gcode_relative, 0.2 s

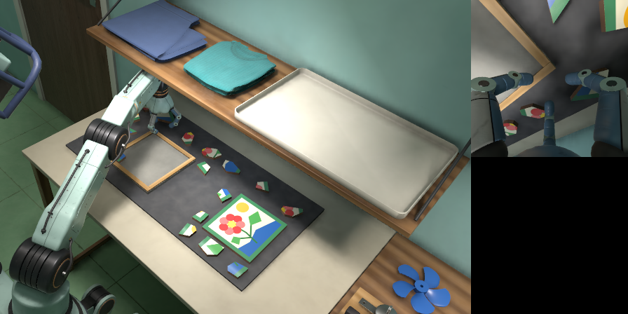R 620 256 45, -1 1 -100, 94 33 0, 57, tips 0 -36 137, 31 18 138, -32 18 138. Base. Camera -246 -779 1178, 57 45 -69, 67 -74 7

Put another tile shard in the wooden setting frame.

G91 G1 X0.0 Y0.0 Z0.0 A0.0 B0.0 C0.0 S56.5
M100 (base) 38.3 27.8 0.0
